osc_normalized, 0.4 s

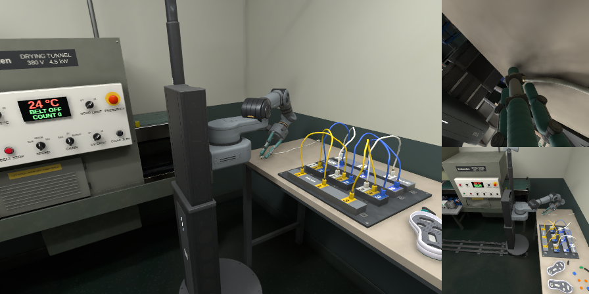R 384 175 873, -79 -26 -56, 53 17 -83, 27. Base. Camera -355 -874 1385, 39 86 -34, 90 -43 -5

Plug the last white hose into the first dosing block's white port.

[0.000, -0.001, -0.011, -0.003, -0.005, 0.001, 0.77, 0.000, 0.000, 0.000]
